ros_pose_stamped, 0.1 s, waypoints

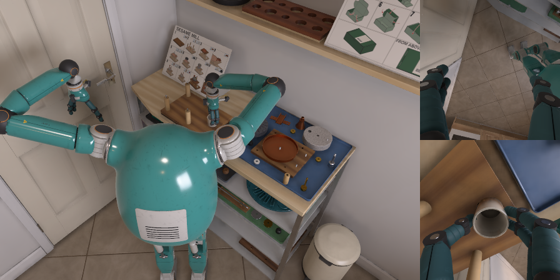R 429 -167 61, -1 1 -100, -96 -29 1, 43, tips 0 -31 145, 12 30 146, -12 29 147. L 251 378 239, 0 -1 -100, -35 -94 1, 126, tips 0 75 145, 12 -74 147, -12 -74 147. Base. Camera -796 -186 1198, 69 2 -73, 2 -100 0
right_pose: {position: {x: 0.4286, y: -0.1671, z: 0.0612}, orientation: {x: 0.804, y: -0.595, z: -0.008, w: 0.001}}
right_gripper: {position: 0.0432}
right_thumb: {thumb_x: 0.0000, thumb_y: -0.0306, thumb_z: 0.1453}
right_index: {index_x: 0.0115, index_y: 0.0302, index_z: 0.1464}
right_middle: {middle_x: -0.0115, middle_y: 0.0294, middle_z: 0.1467}
left_pose: {position: {x: 0.2511, y: 0.3778, z: 0.2391}, orientation: {x: 0.984, y: -0.177, z: 0.001, w: 0.003}}
left_gripper: {position: 0.1261}
left_thumb: {thumb_x: 0.0000, thumb_y: 0.0752, thumb_z: 0.1454}
left_index: {index_x: 0.0115, index_y: -0.0741, index_z: 0.1465}
left_middle: {middle_x: -0.0115, middle_y: -0.0741, middle_z: 0.1465}
base: {forward: 0.0000, left: 0.0000, turn_left: 0.000}

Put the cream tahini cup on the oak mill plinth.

right_gripper: {position: 0.0287}
right_thumb: {thumb_x: 0.0000, thumb_y: -0.0295, thumb_z: 0.1453}
right_index: {index_x: 0.0115, index_y: 0.0302, index_z: 0.1474}
right_middle: {middle_x: -0.0115, middle_y: 0.0294, middle_z: 0.1477}
left_pose: {position: {x: 0.2515, y: 0.3777, z: 0.2386}, orientation: {x: 0.984, y: -0.177, z: 0.001, w: 0.003}}
base: {forward: -0.0008, left: -0.0004, turn_left: 0.000}
